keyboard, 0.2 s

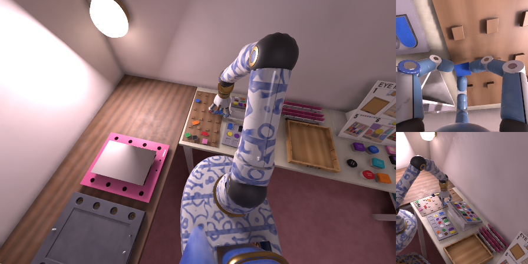R 130 692 518, 0 100 0, -59 0 80, 26, tips 0 -23 132, 18 11 133, -16 9 133. Base. Camera 720, 0 87 49, 100 0 0

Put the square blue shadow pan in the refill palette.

> a7 r3 s19 e1 x15
